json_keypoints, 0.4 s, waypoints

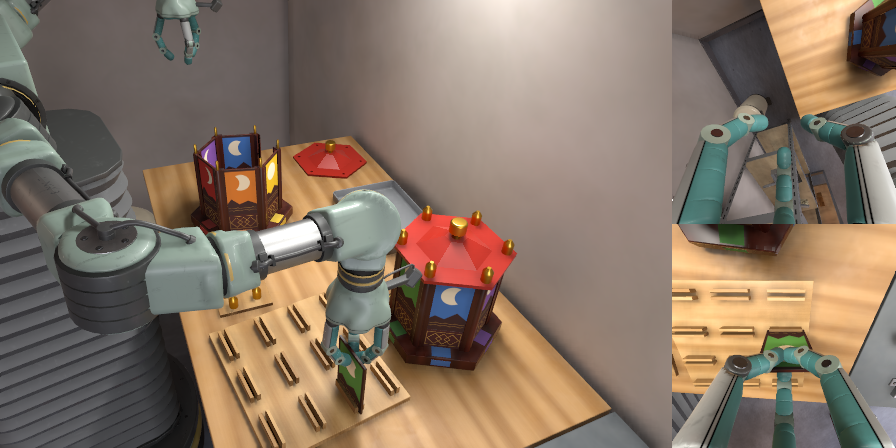R 374 -621 109, 0 0 -100, -55 -83 0, 1, tips 0 -7 147, 6 3 146, -10 6 147. L 451 220 283, 0 0 -100, 0 -100 0, 43, tips 0 30 147, 25 -15 147, -25 -15 147. Base. Camera 60 -1008 713, 46 66 -60, 83 -55 4
{"right": {"points": [374.5, -620.8, 229.1, 380.4, -612.4, 109.1, 368.5, -630.2, 109.2], "thumb": [0.0, -7.3, 146.7], "index": [6.4, 3.1, 146.4], "middle": [-10.0, 6.2, 147.2]}, "left": {"points": [450.8, 219.8, 403.1, 450.6, 188.3, 283.1, 450.5, 251.7, 283.2], "thumb": [0.0, 30.2, 146.8], "index": [25.5, -14.7, 146.9], "middle": [-25.5, -14.7, 146.9]}, "base": [0.0, 0.0, 0.000]}

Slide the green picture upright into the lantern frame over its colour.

{"right": {"points": [374.7, -620.0, 243.9, 386.4, -602.9, 123.8, 363.1, -638.0, 124.0], "thumb": [0.0, 12.7, 132.7], "index": [-19.6, -11.9, 125.4], "middle": [19.0, -10.9, 125.2]}, "left": {"points": [450.7, 219.6, 403.2, 450.4, 187.9, 283.2, 450.4, 251.6, 283.3], "index": [25.7, -15.0, 147.0], "middle": [-25.8, -14.9, 147.0]}}
